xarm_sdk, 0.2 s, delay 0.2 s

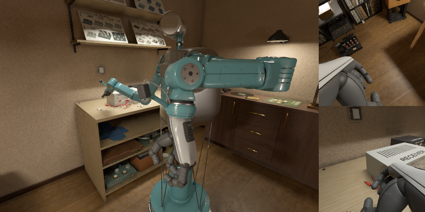R 515 -543 947, 60 -30 -75, -45 -89 0, 13, tips 18 27 106, 18 66 108, 6 44 74. L 336 593 1028, 43 -33 -84, 38 -78 50, 13, tips 17 -27 106, 17 -66 108, 6 -44 74. Base. Camera 421 883 1276, -26 -92 -29, -96 27 1
right.set_servo_cartesian([514.8, -542.6, 947.5, -179.7, -41.8, -26.9])
right.set_gripper_position(113)
right.move_thumb(17.5, 27.4, 106.4)
right.move_index(17.6, 66.4, 108.0)
right.move_middle(6.4, 44.0, 73.9)
left.set_servo_cartesian([335.9, 593.2, 1028.3, 149.4, -12.4, 32.9])
left.set_gripper_position(114)
left.move_thumb(16.9, -27.1, 106.5)
left.move_index(17.4, -66.4, 108.1)
left.move_middle(6.3, -43.6, 74.2)
base.move(0.0, 0.0, 0.0)

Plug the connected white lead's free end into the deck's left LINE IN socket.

right.set_servo_cartesian([513.0, -542.7, 879.7, -179.5, -41.9, -27.1])
right.set_gripper_position(115)
right.move_thumb(17.7, 28.0, 106.3)
right.move_index(17.7, 66.5, 107.9)
right.move_middle(6.4, 44.1, 74.0)
left.set_servo_cartesian([335.7, 593.1, 1028.4, 149.4, -12.5, 32.9])
left.set_gripper_position(113)
left.move_thumb(16.9, -26.9, 106.5)
left.move_middle(6.3, -43.9, 73.4)
base.move(0.2, 0.0, 0.0)
